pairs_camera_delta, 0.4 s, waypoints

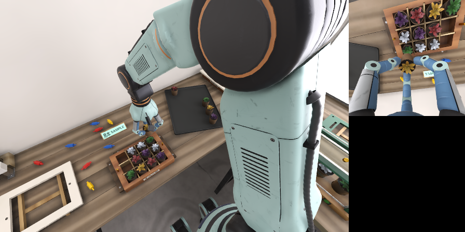R -104 45 640, 0 62 78, -99 -10 8, 32, tips 0 -24 146, 22 12 146, -20 12 146. Base. Camera 657, 0 -63 -78

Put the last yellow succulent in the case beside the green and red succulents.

position x=-75 y=+93 z=-60 rotation rx=-0.7 ry=-1.2 rz=-1.6 grip=-15 thumb thumb_x=+0 thumb_y=+8 thumb_z=-3 index index_x=-10 index_y=-6 index_z=-4 middle middle_x=+11 middle_y=-7 middle_z=-5
